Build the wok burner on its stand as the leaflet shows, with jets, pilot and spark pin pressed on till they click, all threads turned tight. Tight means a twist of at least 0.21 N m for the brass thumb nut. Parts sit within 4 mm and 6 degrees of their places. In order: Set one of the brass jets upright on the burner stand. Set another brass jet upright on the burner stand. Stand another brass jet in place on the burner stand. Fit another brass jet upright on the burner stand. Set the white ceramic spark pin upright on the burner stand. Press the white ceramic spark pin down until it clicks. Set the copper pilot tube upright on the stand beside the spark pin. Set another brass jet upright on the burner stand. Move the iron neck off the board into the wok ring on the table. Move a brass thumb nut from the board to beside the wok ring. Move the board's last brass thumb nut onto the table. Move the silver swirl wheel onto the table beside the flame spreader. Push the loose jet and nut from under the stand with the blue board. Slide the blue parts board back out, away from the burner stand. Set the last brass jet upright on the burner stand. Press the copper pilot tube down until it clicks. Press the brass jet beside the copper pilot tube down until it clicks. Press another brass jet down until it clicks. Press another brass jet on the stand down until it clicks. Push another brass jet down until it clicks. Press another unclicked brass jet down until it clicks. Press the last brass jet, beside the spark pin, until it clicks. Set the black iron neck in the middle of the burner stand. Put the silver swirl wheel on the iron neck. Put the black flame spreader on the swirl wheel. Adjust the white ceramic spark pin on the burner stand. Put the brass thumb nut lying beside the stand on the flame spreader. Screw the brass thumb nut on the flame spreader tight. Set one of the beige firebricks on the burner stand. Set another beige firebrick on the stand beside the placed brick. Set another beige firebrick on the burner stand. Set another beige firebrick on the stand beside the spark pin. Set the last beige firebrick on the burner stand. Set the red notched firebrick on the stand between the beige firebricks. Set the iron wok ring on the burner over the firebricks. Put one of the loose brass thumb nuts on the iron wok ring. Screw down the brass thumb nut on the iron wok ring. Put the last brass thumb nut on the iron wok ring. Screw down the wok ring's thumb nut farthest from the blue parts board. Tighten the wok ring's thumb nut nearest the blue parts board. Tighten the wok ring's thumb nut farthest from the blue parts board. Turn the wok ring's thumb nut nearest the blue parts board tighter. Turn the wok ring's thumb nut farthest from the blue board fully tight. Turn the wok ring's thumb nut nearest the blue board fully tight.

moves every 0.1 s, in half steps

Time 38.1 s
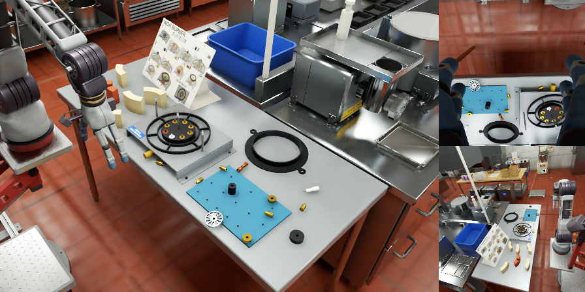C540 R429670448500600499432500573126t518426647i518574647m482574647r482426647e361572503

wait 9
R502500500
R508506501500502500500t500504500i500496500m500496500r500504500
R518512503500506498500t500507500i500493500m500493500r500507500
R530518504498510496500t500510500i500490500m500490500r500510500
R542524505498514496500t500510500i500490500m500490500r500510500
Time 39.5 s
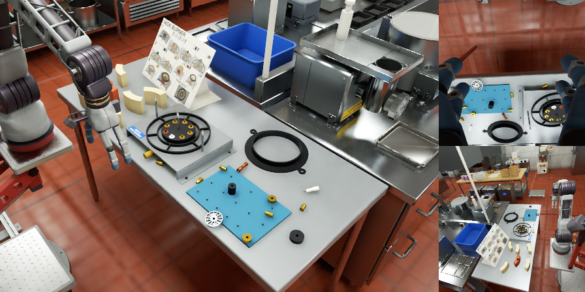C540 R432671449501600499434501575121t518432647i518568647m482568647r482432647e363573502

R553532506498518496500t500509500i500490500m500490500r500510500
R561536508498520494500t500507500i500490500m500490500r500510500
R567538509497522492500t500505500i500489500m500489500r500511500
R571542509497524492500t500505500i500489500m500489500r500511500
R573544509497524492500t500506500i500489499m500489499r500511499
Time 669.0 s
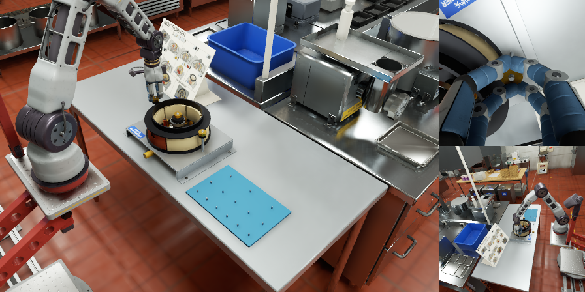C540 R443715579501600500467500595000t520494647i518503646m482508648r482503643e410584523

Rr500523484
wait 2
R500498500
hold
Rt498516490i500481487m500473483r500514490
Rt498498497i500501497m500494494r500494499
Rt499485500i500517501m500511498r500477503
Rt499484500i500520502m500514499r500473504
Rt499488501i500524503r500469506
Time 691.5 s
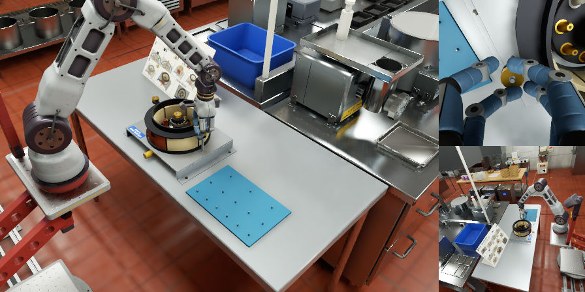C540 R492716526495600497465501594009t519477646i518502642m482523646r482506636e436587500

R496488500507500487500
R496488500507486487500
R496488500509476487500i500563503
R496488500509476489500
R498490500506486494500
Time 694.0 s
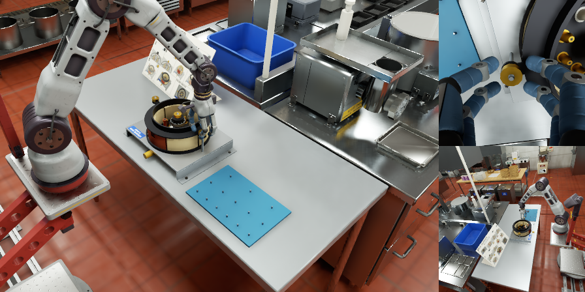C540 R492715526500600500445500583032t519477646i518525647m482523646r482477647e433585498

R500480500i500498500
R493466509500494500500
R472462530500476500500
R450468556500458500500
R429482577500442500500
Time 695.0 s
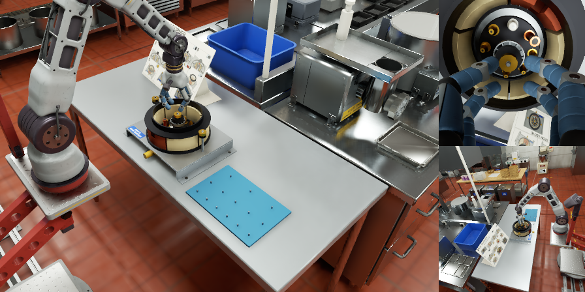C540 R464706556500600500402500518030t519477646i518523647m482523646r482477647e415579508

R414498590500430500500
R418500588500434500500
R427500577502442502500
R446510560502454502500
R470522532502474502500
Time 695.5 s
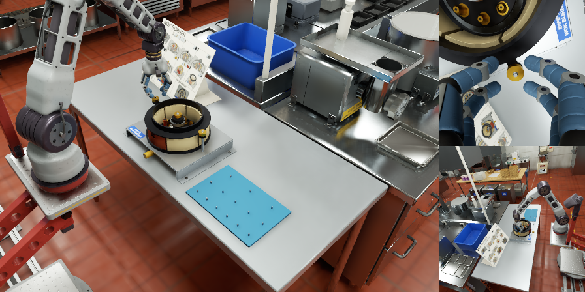C540 R444707577500600500407500462030t519477646i518523647m482523646r482477647e408581518

R491528513
R498516502500500500500
hold
hold
hold
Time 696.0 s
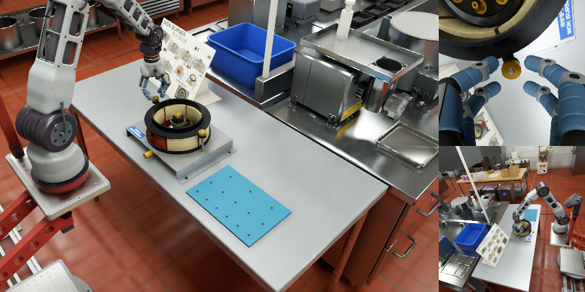C540 R443710579500600500409500459030t519477646i518523647m482523646r482477647e408582521

hold
hold
R502502500
hold
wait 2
R500508500500496500500
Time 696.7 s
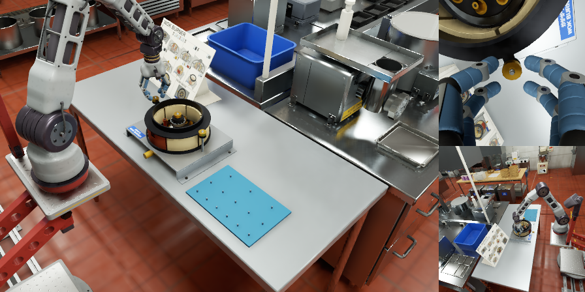C540 R443711579500600500409500459030t519477646i518523647m482523646r482477647e409583521

R498518502500492500500
R498522502500492500500
R498520502500492500500
hold
R500506500
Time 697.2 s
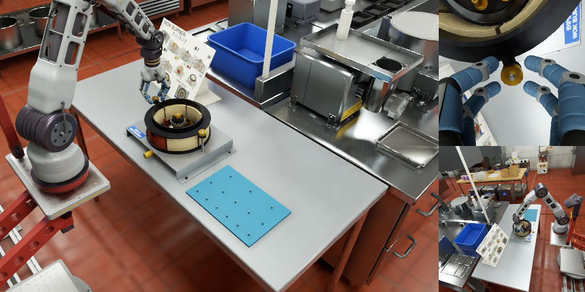C540 R443715579500600500412500453030t519477646i518523647m482523646r482477647e410584523

hold
R500500500
hold
hold
Rt500503500i500496500m500497500r500504500
Rt500505500i500494500m500496500r500505500
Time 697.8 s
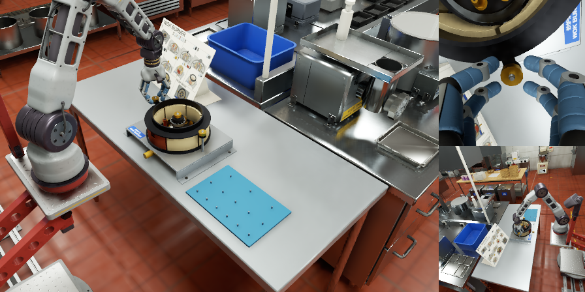C540 R443715579500600500412500453027t519479646i518521647m482522646r482478647e410584523

Ri500494500m500496500r500505500
Rt500505500i500494500m500496500r500505500
Rt500505500i500494500m500496500r500505500
Rt500505500i500494500m500496500r500505500
Rt500505500i500494499m500496500r500505500
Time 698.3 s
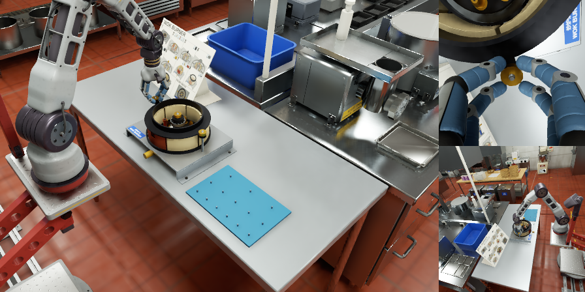C540 R443715579500600500412500453010t519487646i518513647m482516646r482486647e410584523

Rt500505500i500494499m500496500r500505500
Rt500505500i500497500m500496500r500505500
Rt500505500i500499500m500496500r500506500
Rt500499500m500495500r500501499
Rm500495500r500500499
Rt500505498i500493497m500496498r500508497
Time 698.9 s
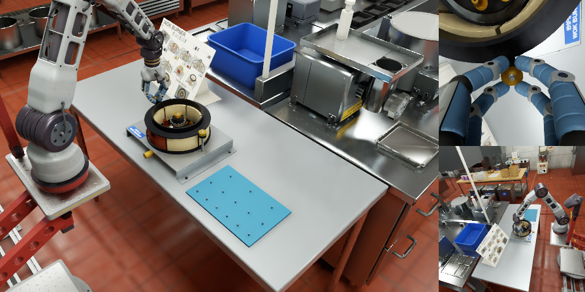C540 R443715579500600500412500453006t519489647i518511647m482511647r482488647e410584523

Rt500515494i500482492m500486493r500520492
Rt500519491i500476488m500480489r500527487
Rr500524488
Rt499512494m500480490r500523488
Rt499512493i500475486m500478488r500521487
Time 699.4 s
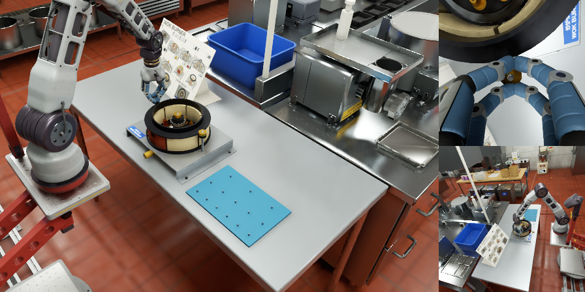C540 R442715579500600500412500453000t520498644i518508646m482506644r482500643e410584523

Rt499514492i500472484m500477487r500519488
Rt499516490i500470481m500475484r500522485
hold
Rt499517490i500469481m500474484
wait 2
R504500502500506500500
R504500502500518500500i500469481
R504500502500528500500
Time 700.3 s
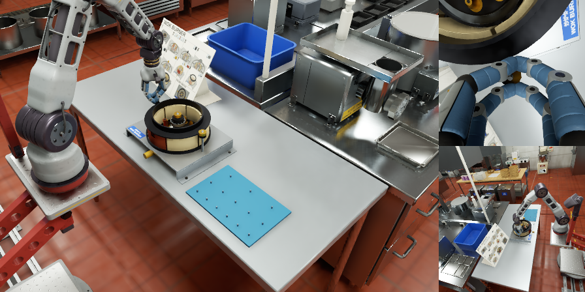C540 R442715579500600500408500461000t519502642i518507646m482507645r482501643e410584523

R504498502500532500500t499513493m500473484
R504500502500532500500
R504500500500534498500t499511494m500471483
R504500500500526498500t499512493m500470482
R504500500500514500500i500469480
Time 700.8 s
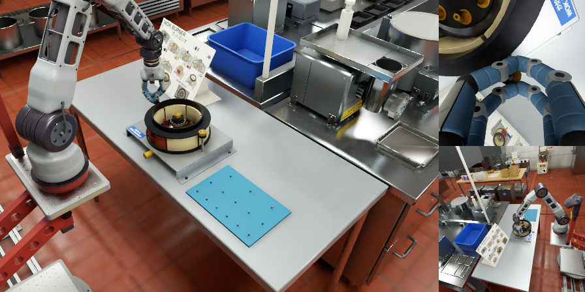C540 R442715579500600500401500486000t520503642i518508647m482511646r482502642e410584523

hold
hold
R504500500502512500500r500520487
R504500500502524500500
R504500500500530498500
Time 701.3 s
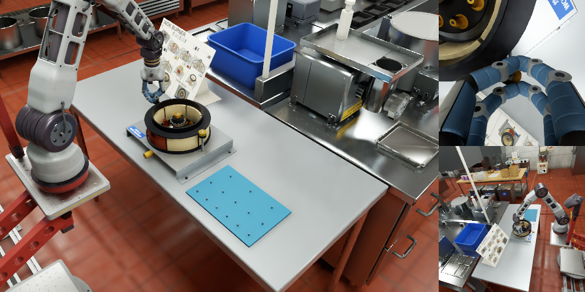C540 R442715579499600500400499497000t520503641i518509648m482512647r482504641e410584523

R504500500500528498500
R504500500500518500500
R504500500500508500500
hold
hold
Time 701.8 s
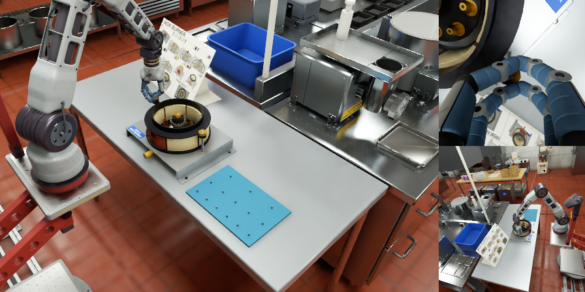C540 R442715579500600500400500507000t520503641i518509648m482512647r482504641e410584523

R506500500500512500500
R506500500500524500500
R506500498500530498500
R506500498500528498500i500466478
R504502498500518500500t499511494
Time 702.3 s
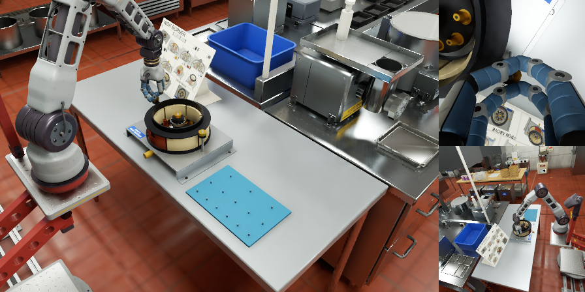C540 R442715579500600500404500527000t519503641i518510648m482512647r482504641e410584523

hold
hold
R504502498500512500500
R504502498500524500500
R502502498498528500500
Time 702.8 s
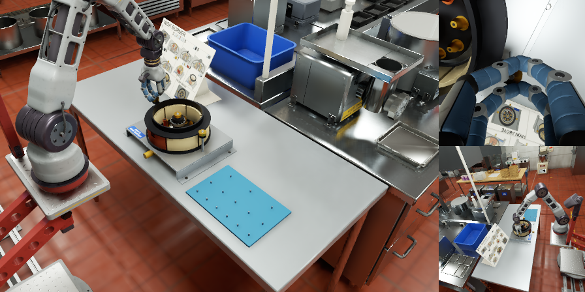C540 R443715579499600501407499536000t519503641i518510648m482512647r482503641e410584523

R502502500498526500500
R502504500498518498500
hold
R502504498500502500500t499512493r500520487
Rm500468481
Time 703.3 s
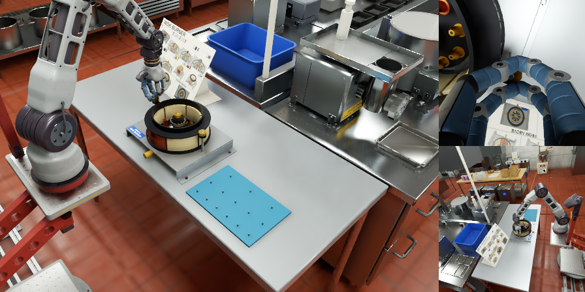C540 R443715579500600500412500548000t519503642i518508647m482511647r482503642e410584523

hold
Ri500468479
Rt499503498i500478486m500477487r500510493
Rt499487503i500499496m500496496r500490502
Rt499476505i500513499m500510499r500476505
Rt499475506i500515501m500511500r500475506
R504502498t499476505i500517502r500474506
